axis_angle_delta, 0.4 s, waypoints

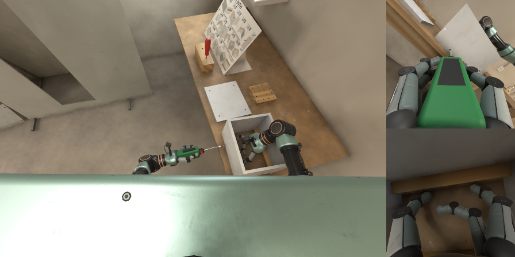R 346 -224 15, -10 48 -87, 99 8 -7, 44, tips 0 -47 145, 12 45 148, -12 -17 119. L 340 -8 16, 26 -97 2, -68 -17 71, 35, tips 0 27 145, 12 -25 146, -12 -25 146. Base. Camera 113 0 773, 42 0 -91, 1 -100 0

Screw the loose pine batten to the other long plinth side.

right position: 2.3 0.5 0.0; rotation: 0.64 -0.76 -0.08 0.6; gripper: 4.5; thumb: 0.0 0.0 0.0; index: 0.0 -0.1 0.0; middle: 0.0 0.0 0.0
left position: 0.0 0.0 0.0; rotation: 0.97 0.25 -0.03 0.1; gripper: 2.0; thumb: 0.0 -4.3 -2.5; index: 0.0 3.4 -1.5; middle: 0.0 3.4 -1.5
base: 0.0 0.0 0.0
